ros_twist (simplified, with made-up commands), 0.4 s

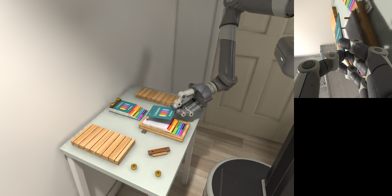R 515 147 91, 68 65 -34, -29 -18 -94, 0, tips 0 -7 174, 30 -1 173, 0 12 179, -30 -2 173. Base. Camera 369 869 599, 32 -79 -53, -93 -37 -1

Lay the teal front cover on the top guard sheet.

twist: {linear: {x: -0.016, y: 0.020, z: -0.012}, angular: {x: 0.07, y: 0.08, z: -0.10}}
gripper: {position: 0.000}
thumb: {thumb_x: 0.000, thumb_y: -0.003, thumb_z: 0.003}
index: {index_x: 0.000, index_y: 0.000, index_z: 0.000}
middle: {middle_x: 0.000, middle_y: -0.003, middle_z: -0.002}
ring: {ring_x: 0.000, ring_y: 0.000, ring_z: 0.000}
cmd_vel: {linear: {x: 0.000, y: 0.000}, angular: {z: 0.000}}
